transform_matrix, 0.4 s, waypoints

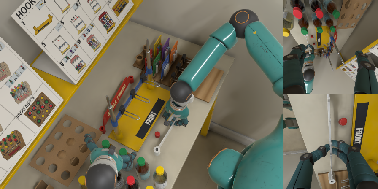R 394 -183 63, 7 0 -100, 100 -5 7, 0, tips 0 -9 145, 12 7 146, -12 7 146. L 481 94 303, 36 -54 -76, 93 12 35, 126, tips 0 75 145, 12 -74 147, -12 -74 147. Base. Camera 168 352 1208, 30 -44 -85, -88 -48 -6
right matrix: 0.047 0.996 0.073 0.394 0.999 -0.048 0.002 -0.183 0.005 0.073 -0.997 0.063; gripper: 0.000; thumb: 0.000 -0.009 0.145; index: 0.012 0.007 0.146; middle: -0.012 0.007 0.146
left matrix: 0.096 0.929 0.358 0.481 0.834 0.121 -0.538 0.094 -0.543 0.350 -0.763 0.303; gripper: 0.126; thumb: 0.000 0.075 0.145; index: 0.012 -0.074 0.147; middle: -0.012 -0.074 0.147
base: 0.000 0.000 0.000

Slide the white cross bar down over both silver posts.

right matrix: 0.034 0.997 0.073 0.416 0.999 -0.034 0.003 -0.182 0.005 0.073 -0.997 0.160; thumb: 0.000 0.011 0.134; index: 0.012 -0.008 0.139; middle: -0.012 -0.008 0.138
left matrix: 0.095 0.929 0.358 0.481 0.835 0.122 -0.537 0.094 -0.543 0.350 -0.763 0.303
